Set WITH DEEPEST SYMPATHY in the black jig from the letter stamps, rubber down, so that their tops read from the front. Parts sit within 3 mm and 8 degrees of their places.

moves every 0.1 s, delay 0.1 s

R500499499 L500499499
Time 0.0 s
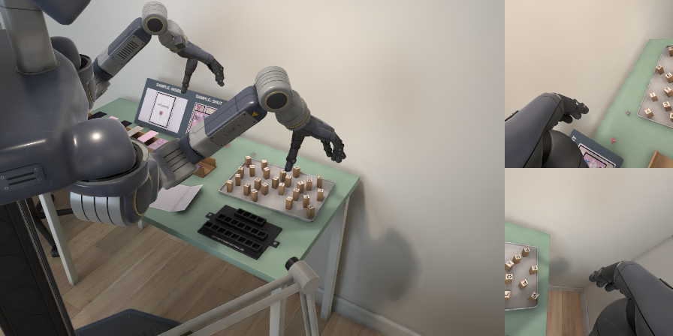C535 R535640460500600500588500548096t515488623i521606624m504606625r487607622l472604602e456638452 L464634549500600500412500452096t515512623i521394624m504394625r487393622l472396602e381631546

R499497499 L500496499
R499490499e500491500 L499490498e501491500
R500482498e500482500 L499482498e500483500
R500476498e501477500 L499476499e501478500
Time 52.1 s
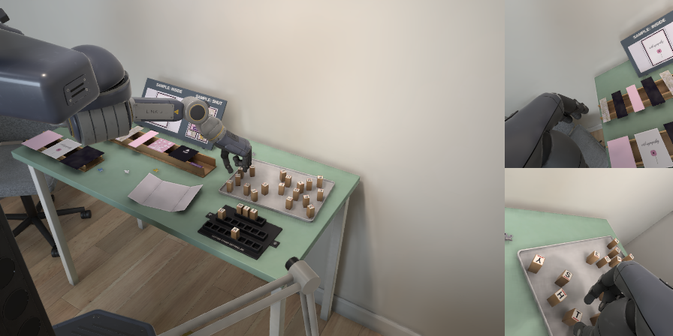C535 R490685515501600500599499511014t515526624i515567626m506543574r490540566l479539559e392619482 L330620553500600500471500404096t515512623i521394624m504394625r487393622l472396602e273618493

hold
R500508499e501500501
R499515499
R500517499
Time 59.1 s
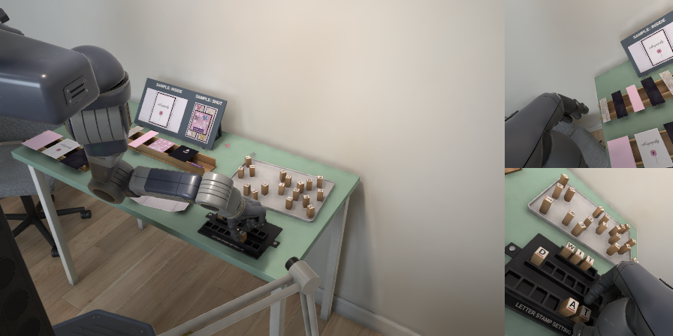C535 R495689453500600500556500583014t515526624i515568626m507543571r490541564l478540558e418656461 L330620553500600500471500404096t515512623i521394624m504394625r487393622l472396602e273618494

R505481513500514501500m500500502
R507489522500522501500m500500502
R509495528500528500500l501499501
R510499531500531500500
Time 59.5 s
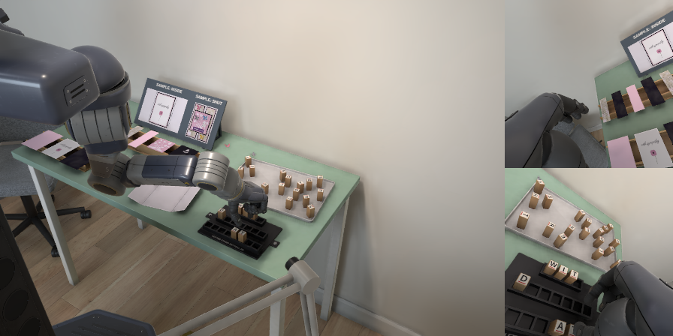C535 R497681459499600500571500570014t515526624i515567626m507543573r490541566l478540559e415652466 L330620553500600500471500404096t515512623i521394624m504394625r487393622l472396602e273618494

R510501532500533500500
R510501533499533500500e477444535
R510500532499532499500e486438535
R510499530499530499500e496437532
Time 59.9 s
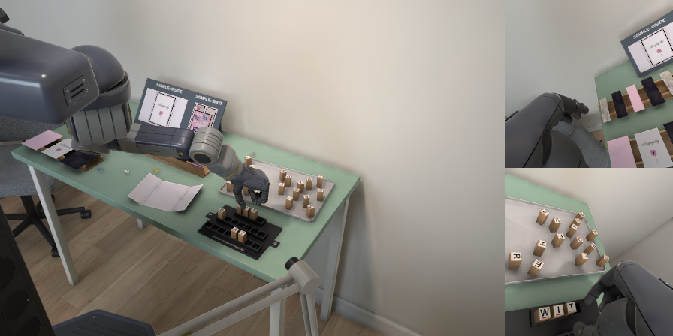C535 R501681473499600500596501528014t515526624i515567626m507543574r490541566l479539560e403632481 L330620553500600500471500404096t515512623i521394624m504394625r487393622l472396602e273618493

R509500528499528499500e505444525
R509500527500525499500e510459517
R509500527500524500500e510479510
R509501526500526500500e509509501
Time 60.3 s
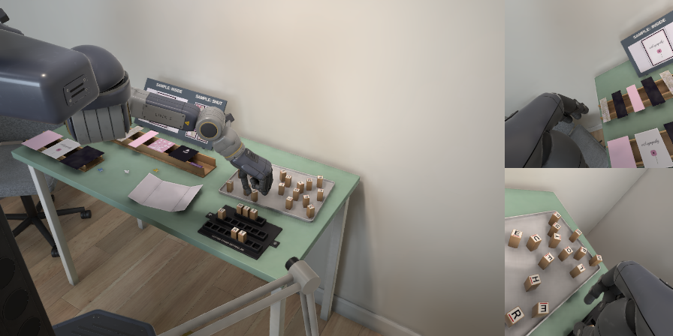C535 R504681486500600500599500487014t515526624i515567626m507543574r490541566l479539560e404609492 L330620553500600500471500404096t515512623i521394624m504394625r487393622l472396602e273618493

R510502526500528499500e511526497
R509504525500528499500
R509505524500527500500
R508506519500521500500
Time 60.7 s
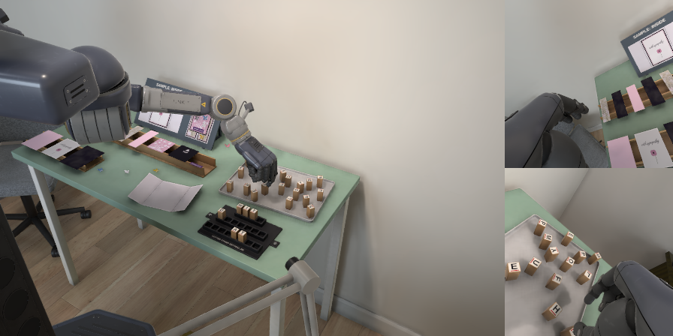C535 R508682498500600500586500450014t515526624i515567626m507543574r490541566l479539560e410615493 L330620553500600500471500404096t515512623i521394624m504394625r487393622l472396602e272618493

R505508511500514500500
R502506504
R501502501501502500500
R500500500
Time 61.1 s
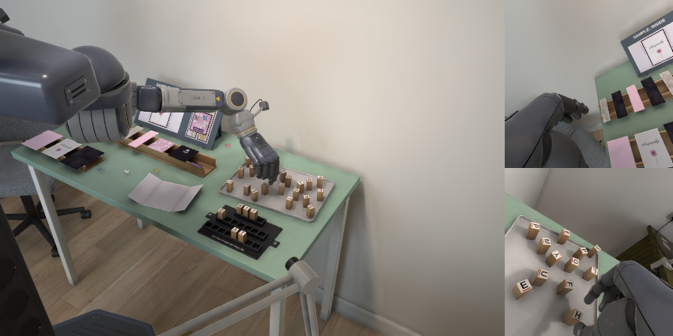C535 R510685504500600499573499432014t515526624i515567626m507543574r490541566l479539560e418617494 L330620553500600500471500404096t515512623i521394624m504394625r487393622l472396602e272618493

hold
hold
R500505499
R500513499
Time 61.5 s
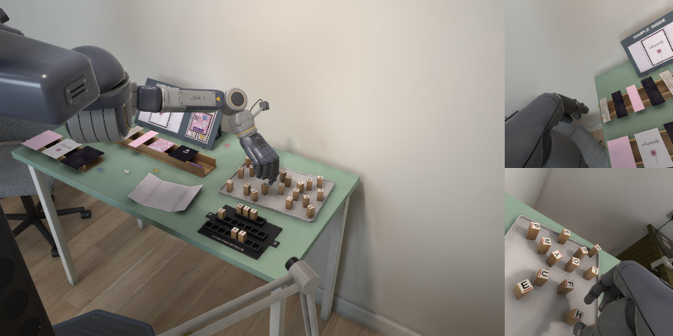C535 R510685504500600500573500431014t515526624i515567626m507543574r490541566l479539560e418617494 L330620553500600500471500404096t515512623i521394624m504394625r487393622l472396602e272618493

R500517499
R500516499e504505498
R500510499
hold
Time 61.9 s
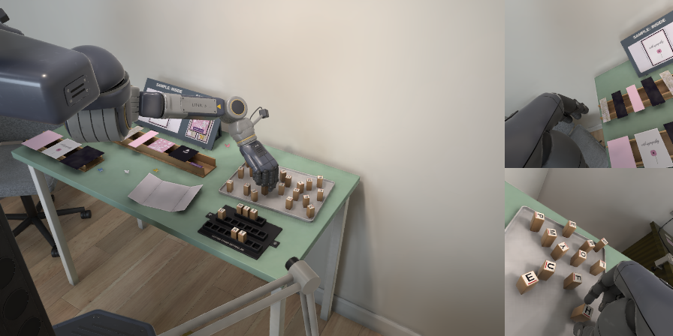C535 R510692504500600500573500431014t515526624i515567626m507543574r490541566l479539560e419620493 L330620553500600500471500404096t515512623i521394624m504394625r487393622l472396602e272618493

hold
R500500499
Ri500497500
Rt500504501i500494500
Ri500494500
Rt500505500i500493500
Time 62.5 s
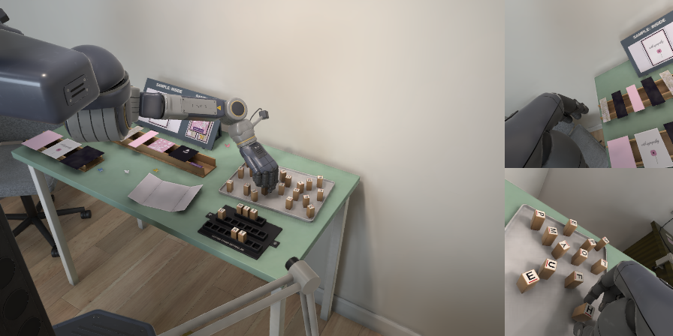C535 R510692504500600500573500431012t515527624i515565626m507543574r490541566l479539560e419621493 L330620553500600500471500404096t515512623i521394624m504394625r487393622l472396602e273618493

Rt500506500i501494500
Rt500506500i501493500
Rt500502499i501496499
Rt500506498i501492497m500500499r500500499l500500499
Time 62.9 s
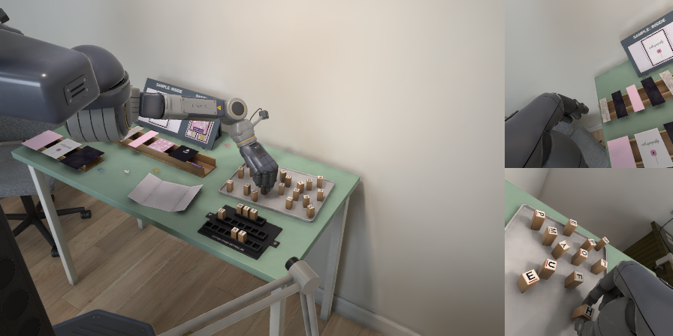C535 R510692504500600500573500431005t515531625i516559627m507543574r490541566l479539560e419621493 L330620553500600500471500404096t515512623i521394624m504394625r487393622l472396602e273618493

Rt501511496i502489495m500500497r500500497l500500497
Rt502513496i502489496l501500497
Rt502513496i502488496m500500497r500500497
R501495499500499500500m500500497r500500497l501501497
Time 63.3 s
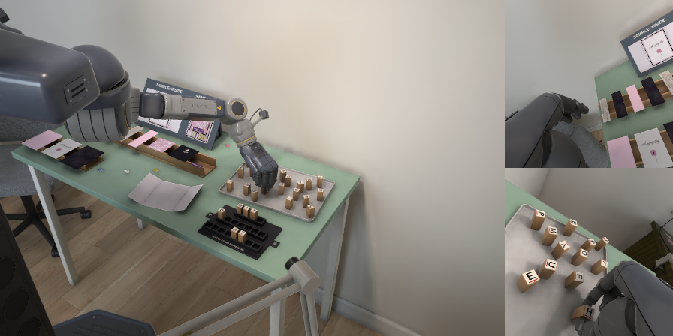C535 R510692504500600500573500431004t515532624i516558625m507543572r490541563l479539557e419621493 L330620553500600500471500404096t515512623i521394624m504394625r487393622l472396602e273618493

R501488498m500500497
R500480495500493500500m500500497r500500497l500500498
R499476489500485500500m500500497r500500497l500500498
R498478484500477500500e477485500
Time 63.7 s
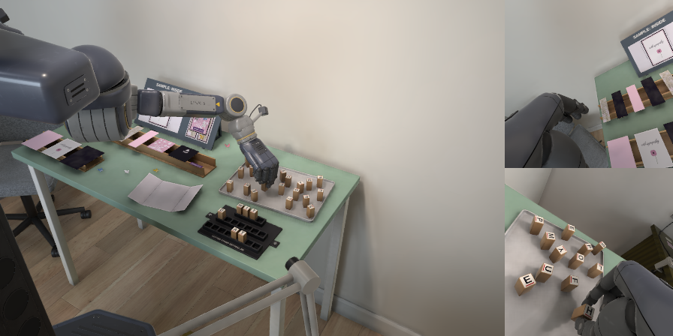C535 R510687504500600500576500435003t515532624i516558626m507543568r490540560l479540555e417619493 L330620553500600500471500404096t515512623i521394624m504394625r487393622l472396602e272618493

R497484481500471500500m500500497r500501497l500501498e478480501
R497490480500470500500e485479502
R498494480500471500500e492483502
R498496480499472500500m500501498r499501499l500501499e496497499
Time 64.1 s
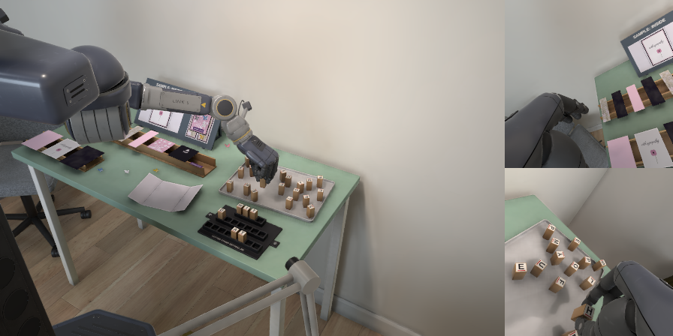C535 R509680496500600501595500469003t515532624i516558626m507544565r491541557l479540552e408611493 L330620553500600500471500404096t515512623i521394624m504394625r487393622l472396602e272618493

R499498480499473500500e496523492
R499500480500471500500e498543485
R498499481500468500500m500501499r500502499l500501499
R498499480501467500500
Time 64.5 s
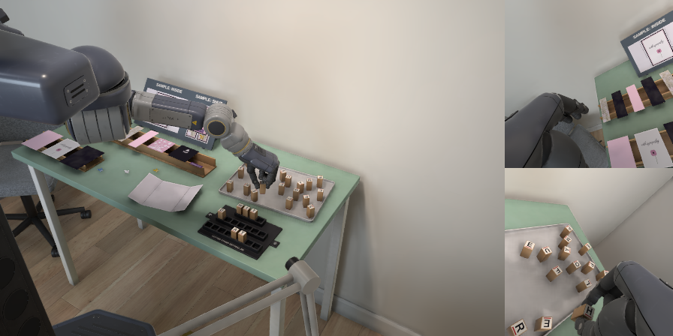C535 R508679488500600500600500510004t515532624i516558626m507545563r490542556l478541551e406618490 L330620553500600500471500404096t515512623i521394624m504394625r487393622l472396602e273618493

R498500480501466500500
R498500479501466500500
R498501479501467500500e535533484
R498503479500468501500e537527485
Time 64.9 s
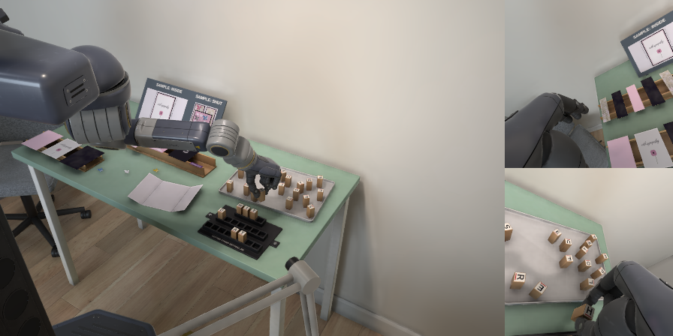C535 R507679479501600500583500556004t515532624i516558626m507545562r490544556l478542550e415637482 L330620553500600500471500404096t515512623i521394624m504394625r487393622l472396602e273618493

R498507483500474501500e531521485
R498511487501481501500e521515487
R499514493501490501500
R500515497
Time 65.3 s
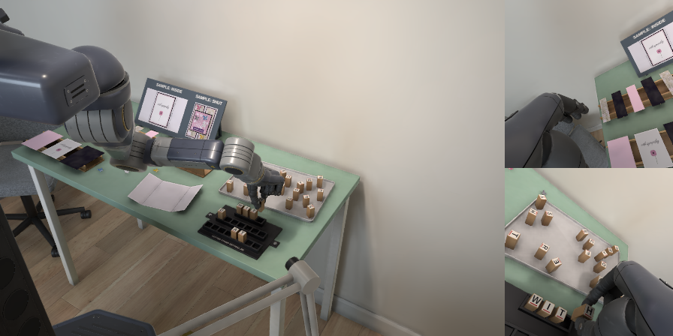C535 R507681472501600500555500583004t515532624i516558626m507545562r490544556l478542550e427646476 L330620553500600500471500404096t515512623i521394624m504394625r487393622l472396602e273618493

R500510499
R500503499500500500500
hold
hold
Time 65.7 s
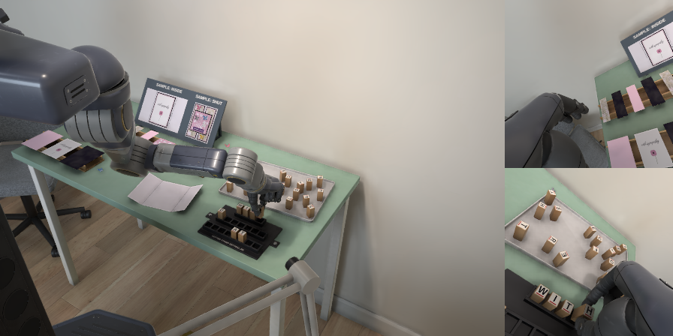C535 R506686471500600500553500585004t515532624i516558626m507545562r490544556l478542550e427648475 L330620553500600500471500404096t515512623i521394624m504394625r487393622l472396602e273618493

R501502500500502500500
R501505501500503500500
R500506501
R500507500500501500500
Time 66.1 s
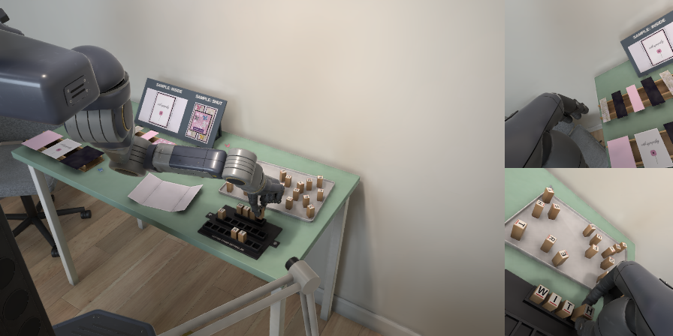C535 R507687472500600500555500584004t515532624i516558626m507545562r490544556l478542550e426648475 L330620553500600500471500404096t515512623i521394624m504394625r487393622l472396602e273618493

R500508499
R500509499
R501508499
R500506499
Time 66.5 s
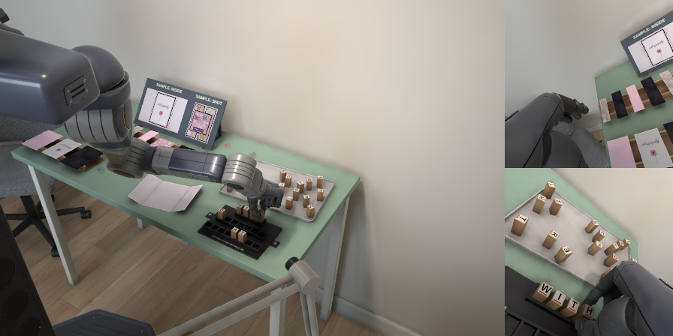C535 R507691472500600500555500583004t515532624i516558626m507545562r490544556l478542550e425648474 L330620553500600500471500404096t515512623i521394624m504394625r487393622l472396602e273618493

R500504499
hold
hold
Rt502509498i501490497
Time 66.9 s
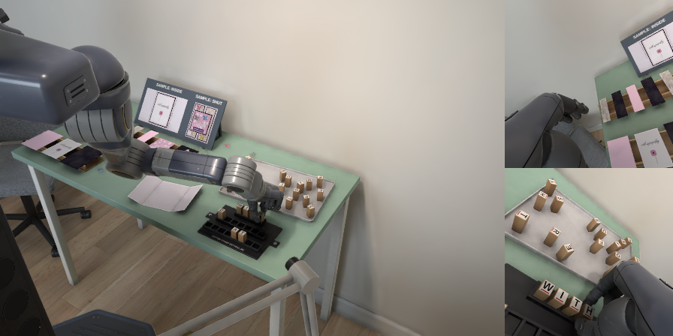C535 R507692472500600500555500583004t515532624i516558626m507545562r490544556l478542550e425648474 L330620553500600500471500404096t515512623i521394624m504394625r487393622l472396602e273618493

R500499499t500503499i500497499
Rt500499500i500501500
Rt500498500i500502500
Rt500497500i500503500
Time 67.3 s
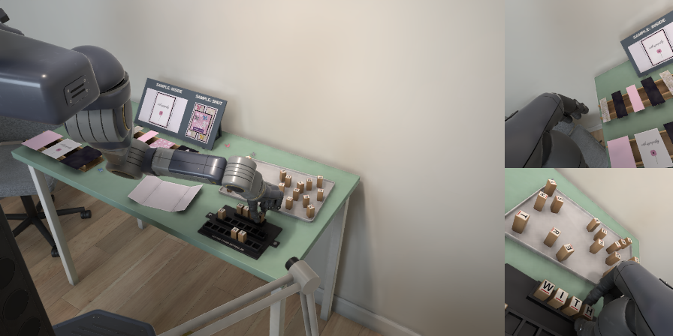C535 R507692472500600500555500583007t515531624i516559626m507545562r490544556l478542550e425648474 L330620553500600500471500404096t515512623i521394624m504394625r487393622l472396602e273618493

Rt500496500i500504500
Rt500495500i500508500m500499505r500498504l500498504
Rt500498500i499506500m500500505r500499503l500499503
Rm500500506r500498507l501498506
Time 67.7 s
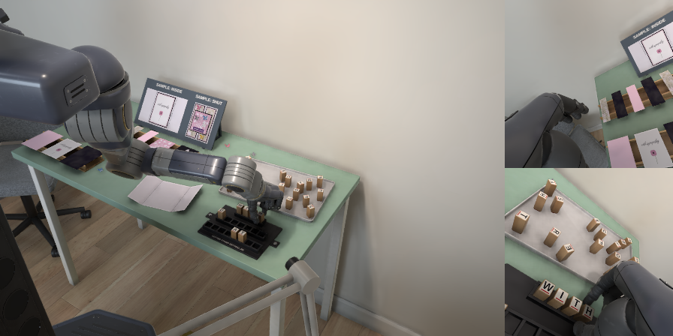C535 R507692472500600500555500583014t515526624i516565626m507545565r490542558l478541552e425648474 L330620553500600500471500404096t515512623i521394624m504394625r487393622l472396602e273618493

Rm500500503r500499504l500499502
R501499499m499498505r500500504l501498503
R500494499r500500502l501499503
R500488500m500499504r500500502l501500504e503496505
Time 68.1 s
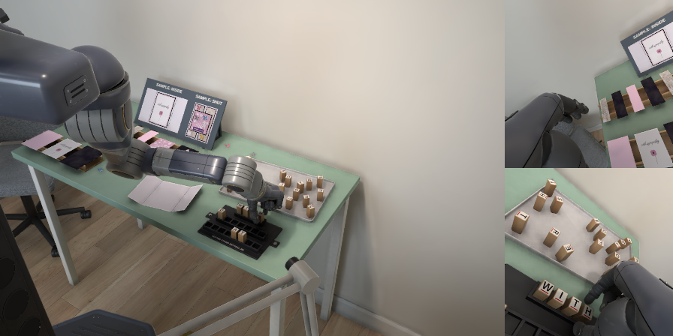C535 R507691472500600500555500583014t515526624i515568626m506543571r490541563l478539556e425648474 L330620553500600500471500404096t515512623i521394624m504394625r487393622l472396602e273618493

R501480501r500500502l500500502e505494507
R502475504500502500500r500499502e505493508
R506480514500506500500m500501501e499489511
R510488526500510500500e493485514
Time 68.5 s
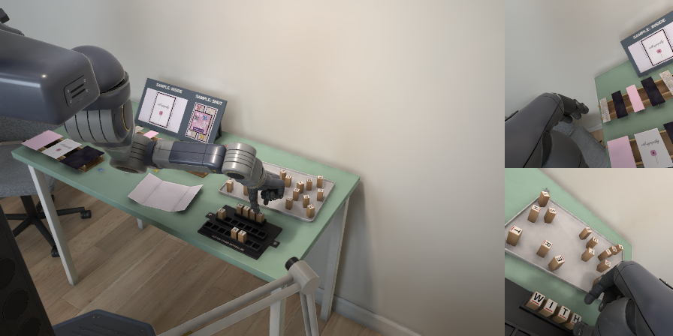C535 R507683473500600500557500582014t515526624i515568626m507543573r490541566l478539559e426646476 L330620553500600500471500404096t515512623i521394624m504394625r487393622l472396602e273618493

R514495537500514500500e489481516
R517498543500517500500e488479516
R517499546500518500500e490477516
R518500546500518500500e493477516
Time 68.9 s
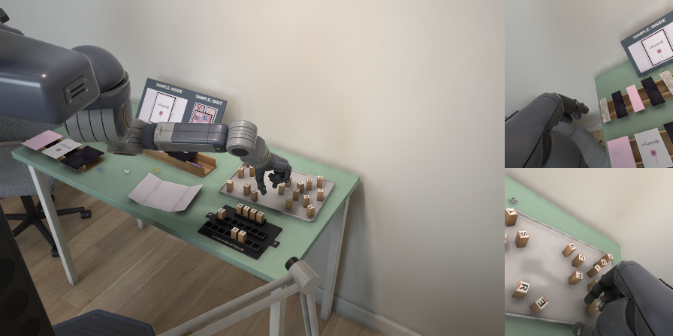C535 R513681490499600500574501568014t515526624i515568626m507544574r490540566l478539559e423639483 L330620553500600500471500404096t515512623i521394624m504394625r487393622l472396602e273618493

R518501546500518499500e498477515
R518502545500518499500e502477514
R516504543500517499500
R514506538500515499500
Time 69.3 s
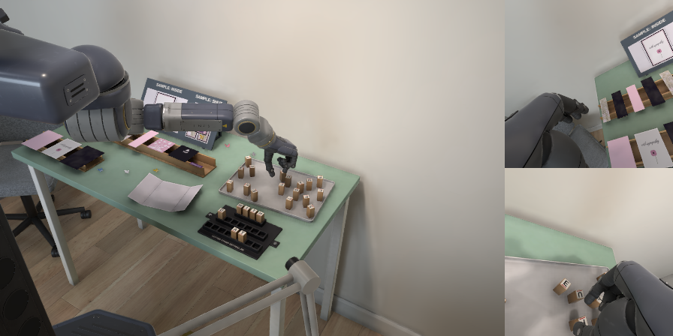C535 R521681511499600500589501546014t515526624i515568626m507544574r490540566l478539559e422628489 L330620553500600500471500404096t515512623i521394624m504394625r487393622l472396602e273618493

R510507526501510499500
R506508513501505499500
R502506504
R500502500500501500500
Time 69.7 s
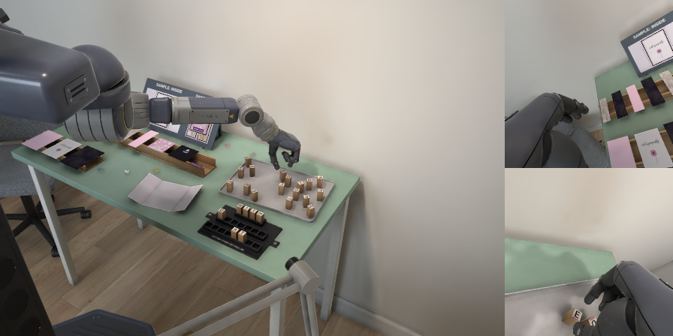C535 R524685521500600500594500534014t515526624i515568626m507544574r490540566l478539559e425625492 L330620553500600500471500404096t515512623i521394624m504394625r487393622l472396602e272618493

hold
hold
R500508498
R500515498
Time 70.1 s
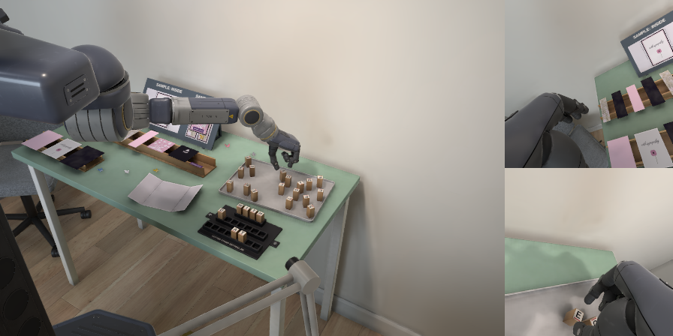C535 R524685521501600500594500533014t515526624i515568626m507544574r490540566l478539559e425625491 L330620553500600500471500404096t515512623i521394624m504394625r487393622l472396602e272618493

R501517498
R500514499e503503499
R500509499
hold
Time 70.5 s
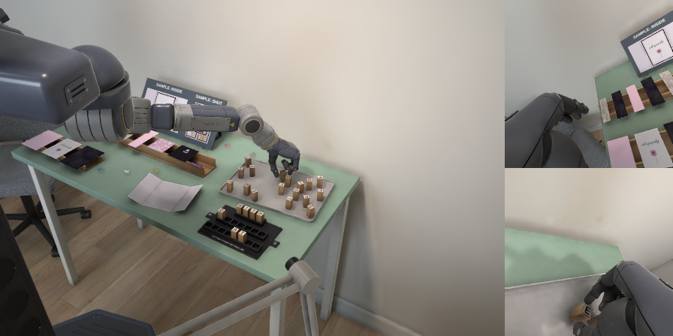C535 R524692521500600500594500533014t515526624i515568626m507544574r490540566l478539559e426628490 L330620553500600500471500404096t515512623i521394624m504394625r487393622l472396602e273618493

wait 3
Rt500504500i501494500
Rt500505500i501493500
Rt500505500i501492500
Rt500505500i501493500
